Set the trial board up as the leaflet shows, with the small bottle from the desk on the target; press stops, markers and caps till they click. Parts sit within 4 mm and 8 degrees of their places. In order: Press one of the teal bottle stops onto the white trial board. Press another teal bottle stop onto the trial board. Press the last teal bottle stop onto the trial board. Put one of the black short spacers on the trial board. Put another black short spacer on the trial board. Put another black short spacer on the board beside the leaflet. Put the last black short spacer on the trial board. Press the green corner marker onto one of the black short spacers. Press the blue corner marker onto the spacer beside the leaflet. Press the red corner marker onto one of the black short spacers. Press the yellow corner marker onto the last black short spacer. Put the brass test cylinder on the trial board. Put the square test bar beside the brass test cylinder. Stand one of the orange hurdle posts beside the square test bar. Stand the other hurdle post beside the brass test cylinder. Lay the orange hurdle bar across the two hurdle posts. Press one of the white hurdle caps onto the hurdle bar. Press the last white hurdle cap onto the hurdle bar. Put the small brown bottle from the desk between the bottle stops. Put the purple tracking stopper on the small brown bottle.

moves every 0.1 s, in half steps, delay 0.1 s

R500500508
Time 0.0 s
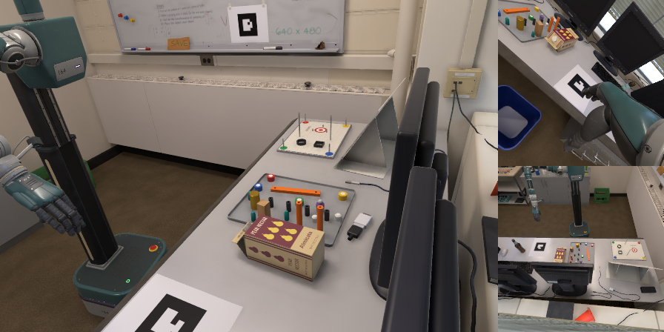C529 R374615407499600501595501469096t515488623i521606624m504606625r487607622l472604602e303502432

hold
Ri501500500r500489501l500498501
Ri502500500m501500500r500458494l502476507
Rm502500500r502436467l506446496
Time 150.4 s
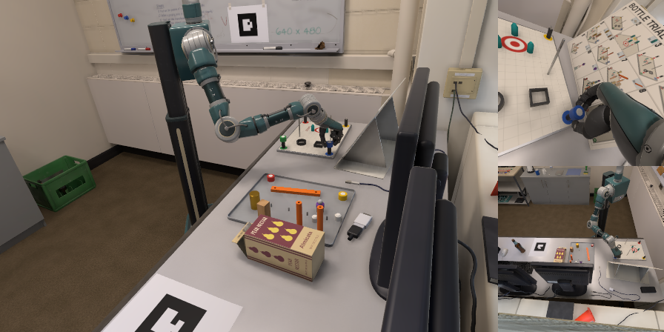C529 R571653560499600504593499536030t514525624i523571626m506568625r489542557l478541551e470619538

R457436478500524500500l500500504e466502487
R431452463498538500500r500501503l500500502e436512492
R410476453498550500500r500500502l500500502
R400500446498558500500r500500502
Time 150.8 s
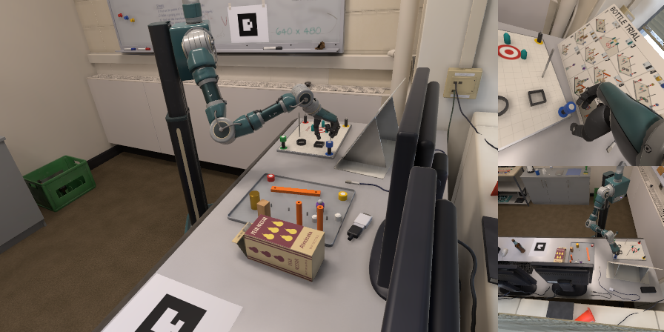C529 R566643557500600504597499526039t515520624i524574626m506573626r490541563l478540557e463619536

R396516444498560502500
R396522444498560502500l501500501
R396524444498560502500r500499501
R396522442498560502500
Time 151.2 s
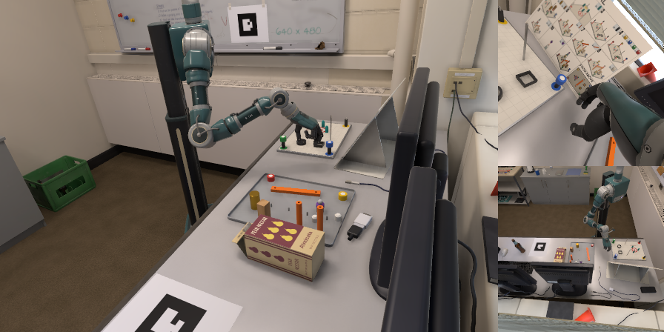C529 R544644544501600502598499482039t515520624i524574626m507573626r490541565l478540558e442623539

R396522442498560504500l500499501
R394522442498560504500
R394524444498560504500
R402530448498556502500e434494554
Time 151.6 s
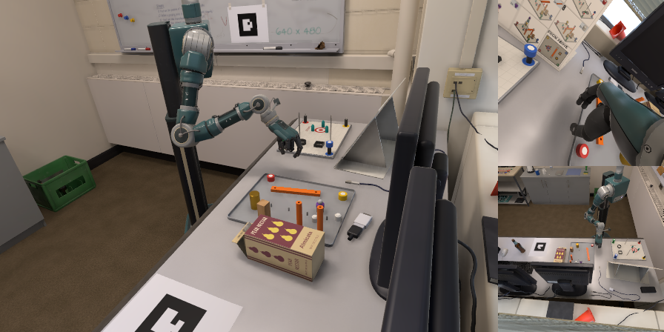C529 R524648532500600501583500444039t515519624i524574626m507573626r490540566l478539559e424625550

R418542455498548502500e437482522
R441548466498534502500e448474492
R467548481500520502500e467480485
R486536493e486492493
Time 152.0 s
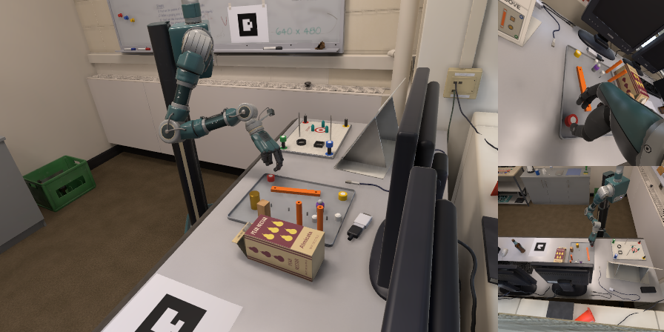C529 R508654523500600500562500421039t515519624i524574626m507573626r490540566l478539560e412622555

Re496498500
hold
hold
hold
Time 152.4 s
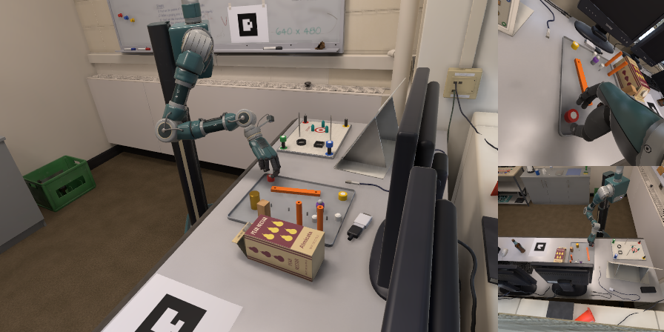C529 R506660521499600501557501418039t515519624i524574626m507573626r490540566l478539560e410621555

R500500502
hold
hold
R502502502
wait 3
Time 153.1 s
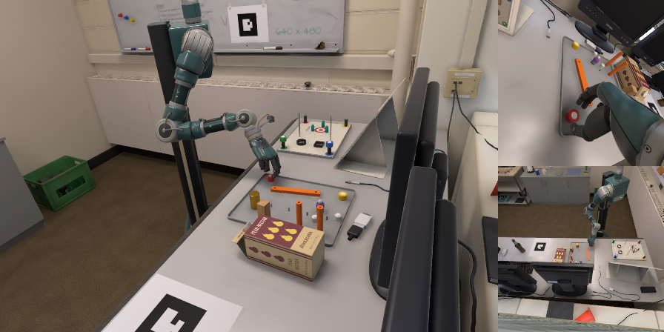C529 R506660521499600501557501418039t515519624i524574626m507573626r490540566l478539560e410621555

R500510502
R500522502498500500500
R500526502
R500522504
R500512502
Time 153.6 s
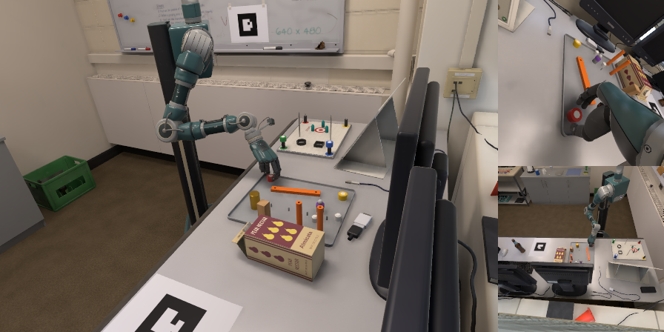C529 R506663522499600500557500418039t515519624i524574626m507573626r490540566l478539560e410621556

R500506502
hold
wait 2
Rt500505500i500494500m500494500
hold
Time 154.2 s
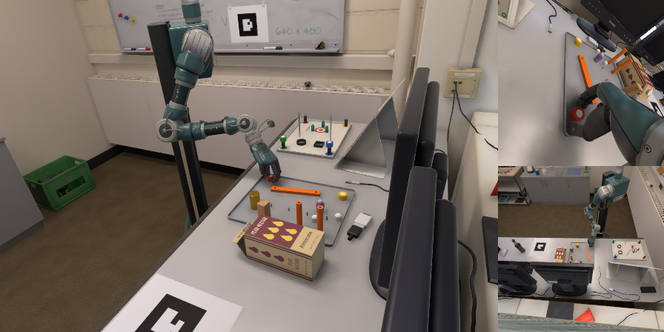C529 R506665522499600500557500418039t515519624i524574626m507573626r490540566l478539560e410621557

Rt500505500i500494500m500494500
Rt500504500i500494500m500494500
Rt500504500i500494500m500494500
Rt500504500i500494500m500494500
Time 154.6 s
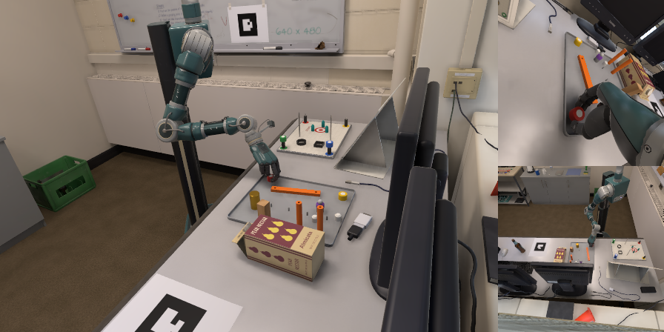C529 R506665522499600500557500418028t515525624i524568626m507567626r490540566l478539560e410621557

Rt500504499i500497499m500498499
Rt501511497i499495498m499496497r500501498l501501498
Rt501518495i499493497m499494496r500500497
Rt502518495i499492497m499493497l501501497
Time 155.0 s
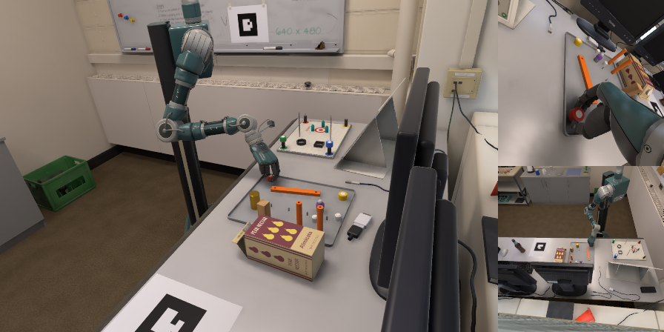C529 R506665522499600500557500418024t515525624i524565626m506563625r490540566l478539559e410621557

Rt501518495i499490497m500492497r500500497
Rr500500497l501500498
Rl500500498
Rm500493498r500500497l500500498
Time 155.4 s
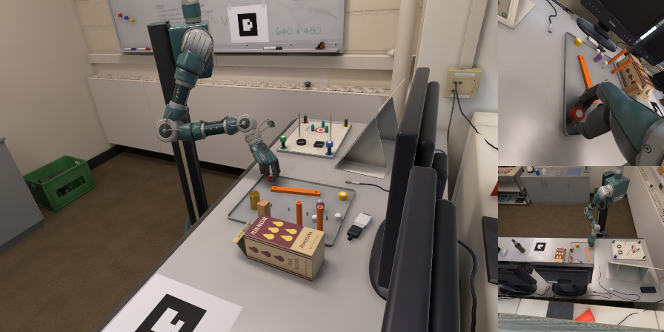C529 R506665522499600500557500418022t515527624i524564625m506563625r490540562l479540556e410621557

hold
R500494502t503517495r500501497l500501498
R506474504
R514452510500496500500
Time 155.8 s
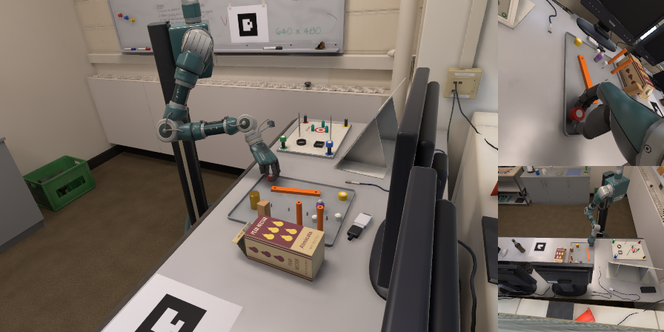C529 R506665522499600500557500418022t514527624i524564625m506563625r490540559l479540554e410621557

R541442527500486500500r500501498l500501498
R564444544500476500500e554510458
R586456561500468500500e572514457
R592468569500464502500r500501499e579514463
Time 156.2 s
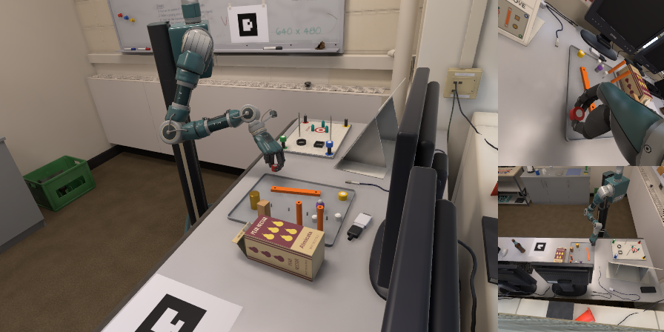C529 R513655526500600500564500423022t515527624i524564625m506563625r490541557l478542551e416623552

R593474579500460500500
R589474583500460500500
R583474585500460500500
R581472589502458500500
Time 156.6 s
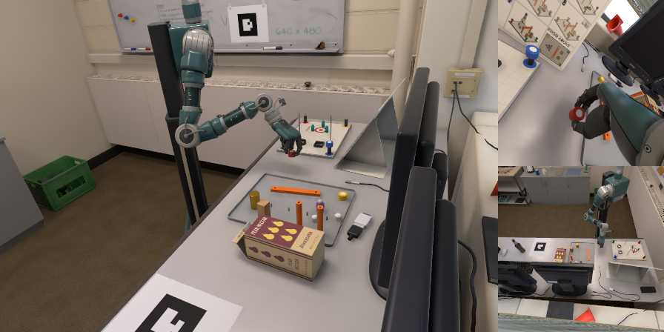C529 R531649541499600499582500443022t515527624i524564625m506563625r490542556l478542551e432625547

R575472593502458500500
R571470597502458498500
R564472600500458498500
R558470604500456498500
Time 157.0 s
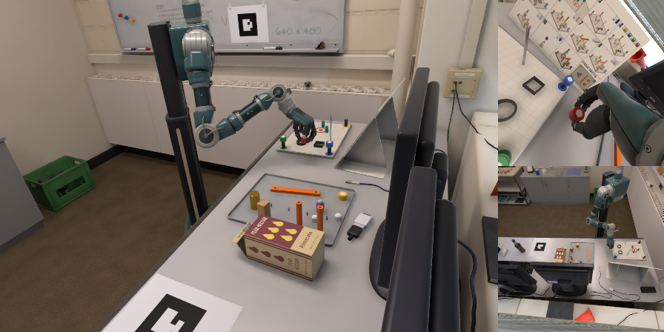C529 R546644559499600499595501468022t515527624i524564625m506563625r490542556l478542551e450626546

R552472608502456500500
R546472610502456500500
R540474614502456500500
R534478615502456498500
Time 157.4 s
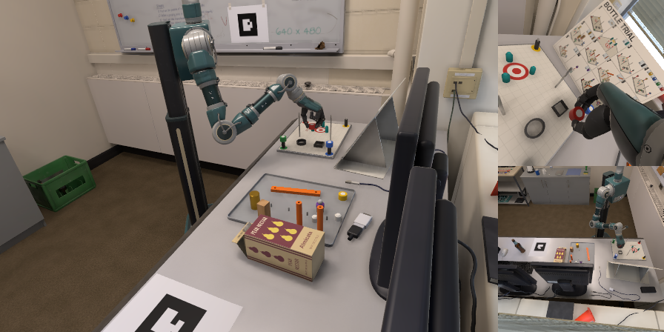C529 R557638580499600499600501498022t515527624i524564625m506563625r490542556l478542551e466626550

R528488619502456498500
R520500621502456498500
R514508623500458500500
R508512622500458500500
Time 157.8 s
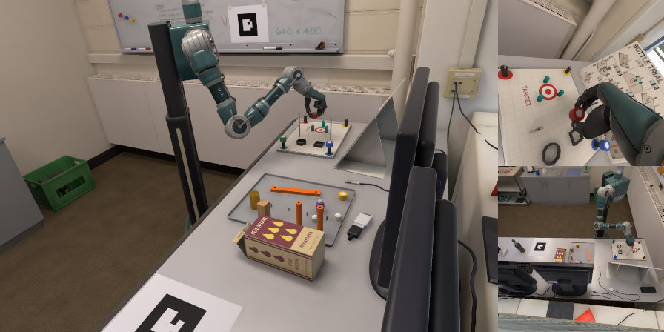C529 R563636604500600499596500529022t515527624i524564625m506563625r490542556l478542551e478624557

R502512622502458500500
R496514622502460498500e541486533
R490514622502460498500e547478522
R486514620502462498500e556468512
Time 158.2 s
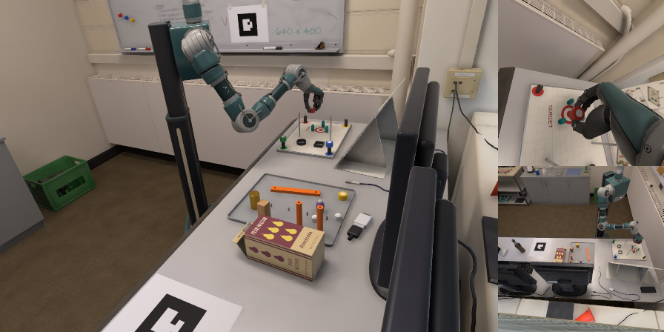C529 R564638625499600499585501552022t515527624i524564625m506563625r490542556l478542551e486622566

R484524607502466500500e554466506
R483538591502472500500e537478515
R486546560500482500500e513494516
R491542532502492500500
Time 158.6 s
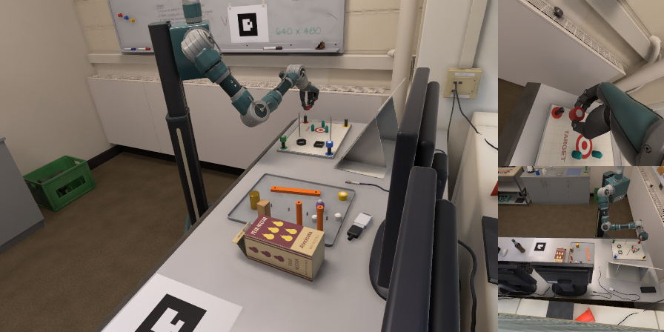C529 R562643649500600499568500573022t515527624i524564625m506563625r490542556l478542551e496616569

R496524510
hold
R498500502
hold
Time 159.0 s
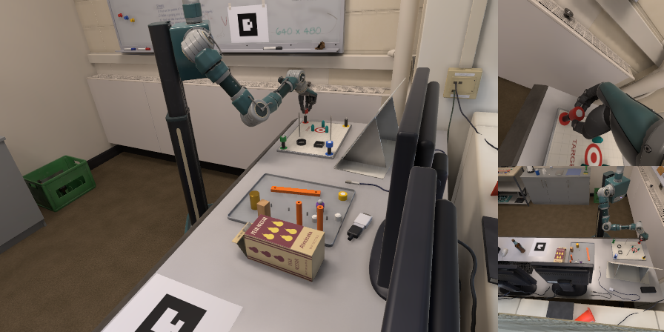C529 R560649653500600500566500576022t515527624i524564625m506563625r490542556l478542551e496617571

hold
R500502500500500502500
R500506500502500504500t503517495i497490497r500501500
R500506500
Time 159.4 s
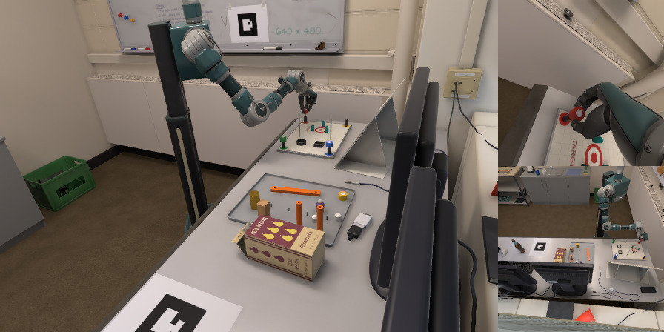C529 R561649653500600500566500575022t515527624i524564625m506563625r490542556l478542551e495617571

R498506500500500502500
R498508502
R498510502
hold
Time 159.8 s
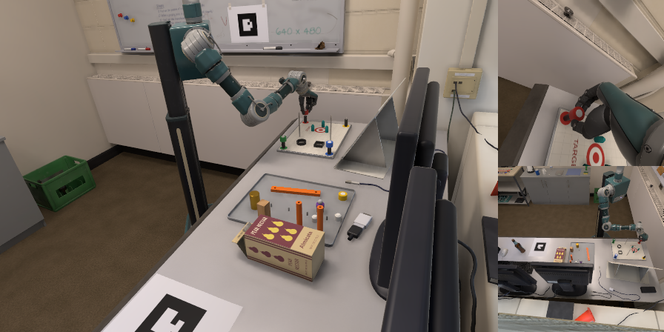C529 R561651653498600501566501576022t517527624i523565625m506563625r490543556l478542551e496617571

hold
hold
hold
Rt500517495
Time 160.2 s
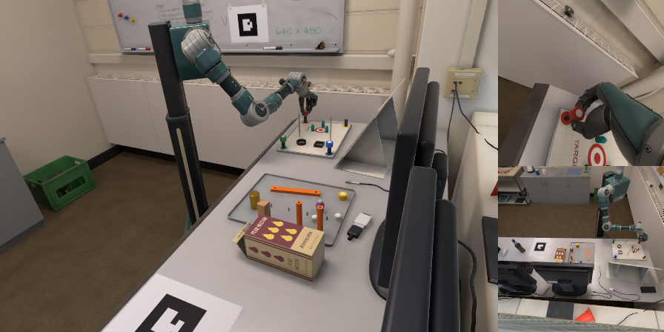C529 R561652653498600501566501576022t517527624i523565625m506562625r490543556l478542551e495617571

hold
hold
hold
R498504500t502526491i499485495m499489495
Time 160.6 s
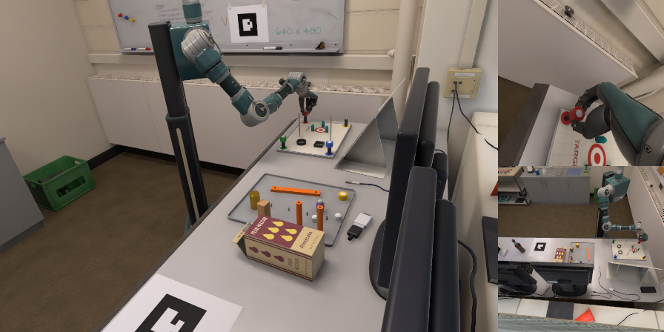C529 R561652653498600501566501576022t516527624i523565625m506563625r490543556l478542551e495617571

R500510500500500502500t503535486i498481493m499485493
R500516500t503535485i498480493
R500518502t503535485m500485493
R498520500i497480493
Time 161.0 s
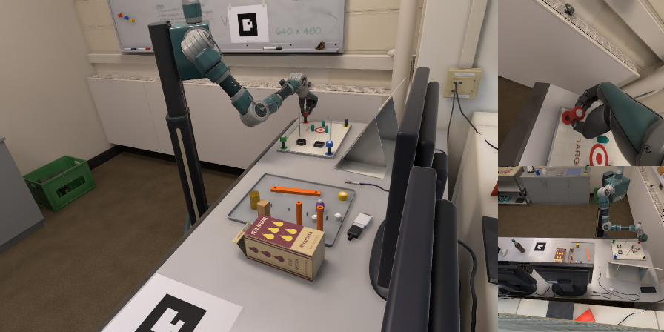C529 R561653653497600501566501576020t516528624i524564625m506561625r490543556l478542551e495617571

R498522500
R498526500
R498526500
Rm498485493
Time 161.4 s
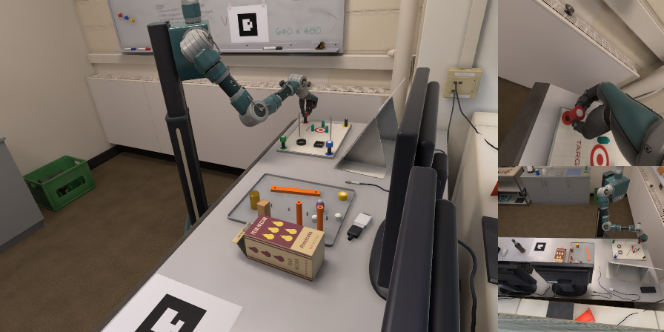C529 R561654653498600502566500576019t515528624i523563625m507561624r490543556l478542551e495618571

hold
R498516498
R498506498
R498502498
R498498498
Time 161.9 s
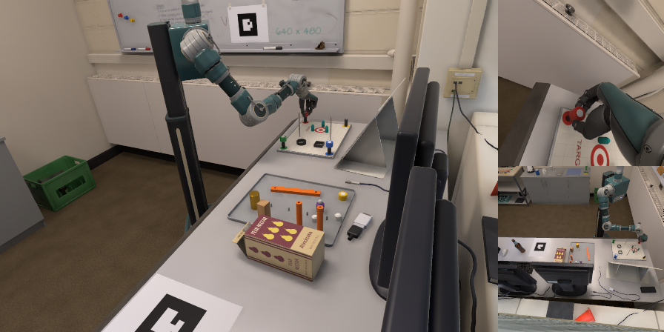C529 R561654654497600501565501576019t514528624i523563625m505560624r490543556l478542551e495618572

hold
R498498500
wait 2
R500500500t502518495i499490497m500492497
Rt500499500i500499500m500499500
